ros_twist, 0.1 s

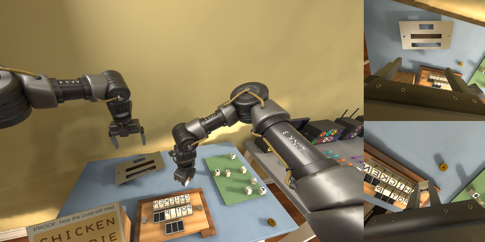R 468 -98 99, 3 -3 -100, 75 -66 5, 21. L 597 138 263, 0 0 -100, 0 -100 0, 110. Base. Camera 138 -18 658, 83 -16 -54, -19 -98 0

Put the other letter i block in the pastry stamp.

right_twist: {linear: {x: -0.178, y: 0.220, z: -0.001}, angular: {x: -0.08, y: 0.04, z: 1.32}}
right_gripper: {position: 0.000}
left_twist: {linear: {x: 0.000, y: 0.000, z: 0.000}, angular: {x: 0.00, y: 0.00, z: 0.00}}
left_gripper: {position: 0.110}
cmd_vel: {linear: {x: 0.000, y: 0.000}, angular: {z: 0.00}}
